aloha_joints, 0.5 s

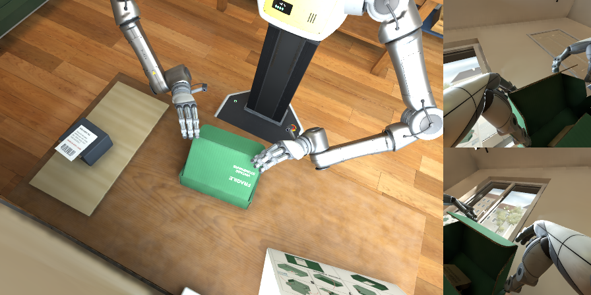R joints 65 58 -114 101 -78 -64 158, 605 -112 168, 70 53 -48, 38 29 88, 87, tips 10 0 135, 25 102 136, 7 105 135, -11 100 131. L joints 27 53 -66 100 -95 -44 147, 589 118 148, 79 -46 -40, -35 20 -91, 97, tips 10 4 135, 25 -109 136, 6 -109 135, -11 -106 132. Torso joints 753. Base. Camera 1013 119 989, -44 -14 -88, -45 89 9
[0.466, 0.929, -1.147, 1.749, -1.663, -0.765, 2.564, 0.93, 0.010, 0.004, 0.135, 0.025, -0.109, 0.136, 0.006, -0.109, 0.135, -0.011, -0.106, 0.132, 1.140, 1.006, -1.985, 1.761, -1.363, -1.119, 2.750, 0.84, 0.010, 0.000, 0.135, 0.025, 0.102, 0.136, 0.007, 0.105, 0.135, -0.011, 0.100, 0.131, 0.753, 0.000, 0.000, 0.000]

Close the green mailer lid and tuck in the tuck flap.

[0.466, 0.927, -1.147, 1.747, -1.664, -0.765, 2.566, 0.91, 0.009, 0.002, 0.135, 0.025, -0.110, 0.136, 0.007, -0.110, 0.136, -0.011, -0.106, 0.132, 1.409, 1.132, -2.076, 2.094, -0.830, -0.842, 2.433, 0.75, 0.011, 0.005, 0.133, 0.025, 0.096, 0.135, 0.007, 0.095, 0.135, -0.011, 0.095, 0.131, 0.752, 0.000, 0.000, 0.000]
